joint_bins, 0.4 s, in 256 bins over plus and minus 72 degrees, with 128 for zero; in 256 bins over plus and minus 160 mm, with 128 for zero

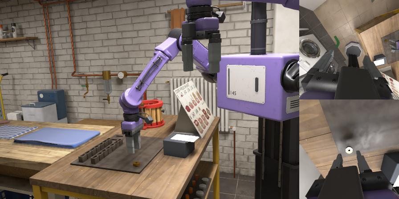R joints 130 -12 -4 88 29 -50 62, 555 -203 87, 0 0 -100, -81 -58 0, 45. L joints 149 22 39 70 4 -117 65, 536 211 436, 0 0 -100, 0 -100 0, 94. Torso joints 829. Base. Camera 1006 772 494, -48 -86 -19, -87 49 -6

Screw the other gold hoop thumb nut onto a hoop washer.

127 128 129 127 126 129 129 122 128 128 128 128 128 128 128 255 128 128 128 128
